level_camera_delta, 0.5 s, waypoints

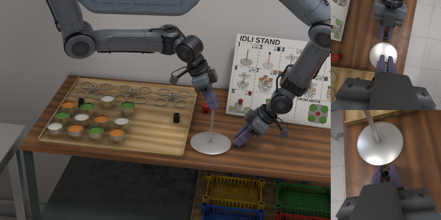R 265 1034 1563, -60 80 10, 15 -1 99, 22. L 172 898 1570, 41 91 -7, -17 0 -99, 9. Base. Camera 1057, 1 51 86, 100 -2 0

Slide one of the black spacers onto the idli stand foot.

R500499501500500500494 L501502500500500500526 B500500500
